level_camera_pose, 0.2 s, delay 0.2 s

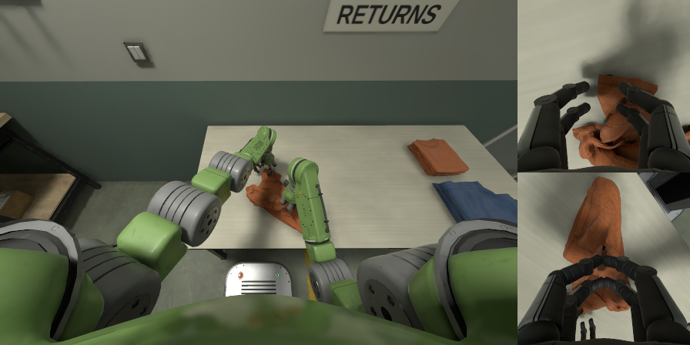R 137 704 291, 0 100 0, -71 0 -71, 0, tips 19 -8 144, 18 6 143, -18 4 142, -18 -5 142. L 30 783 515, 0 100 0, 96 0 -27, 41, tips 19 28 147, 18 -29 147, -18 -29 147, -18 28 147. Base. Head 0 57. Camera 825, 0 84 54, 100 0 0
R534676323500600500429500429000t500500500i500500500m500500500r500500500 L507696379500600500596500473041t500500500i500500500m500500500r500500500 B500500500 E500500

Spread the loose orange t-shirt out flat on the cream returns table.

Rt500526484i500466476m500467476r500533477 L508696378500600500596500473041t500501500m500499500 E500499
